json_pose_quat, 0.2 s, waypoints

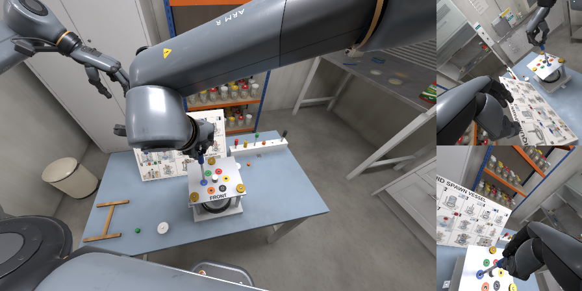R 381 117 346, 3 -4 -100, 99 -16 3, 6, tips 17 34 123, 24 53 124, 6 59 124, -14 43 56. L 523 421 412, 0 0 -100, -34 94 0, 40, tips 16 -18 123, 26 -75 125, 6 -75 125, -13 -40 67. Base. Head 10 48. Camera 128 14 670, 66 12 -74, 18 -98 0
{"right": {"position": [0.381, 0.117, 0.346], "rotation": [0.022, 0.761, 0.648, -0.001], "gripper": 0.006, "thumb": [0.017, 0.034, 0.123], "index": [0.024, 0.053, 0.124], "middle": [0.006, 0.059, 0.124], "ring": [-0.014, 0.043, 0.056]}, "left": {"position": [0.523, 0.421, 0.412], "rotation": [0.000, 0.173, -0.985, 0.001], "gripper": 0.040, "thumb": [0.016, -0.018, 0.123], "index": [0.026, -0.075, 0.125], "middle": [0.006, -0.075, 0.125], "ring": [-0.013, -0.040, 0.067]}, "base": [0.000, 0.000, 0.000], "head": [0.179, 0.839]}

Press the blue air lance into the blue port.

{"right": {"position": [0.381, 0.117, 0.337], "gripper": 0.000, "thumb": [0.021, 0.065, 0.108], "index": [0.023, 0.040, 0.118], "middle": [0.006, 0.040, 0.114], "ring": [-0.013, 0.042, 0.057]}, "left": {"thumb": [0.017, -0.018, 0.123]}}
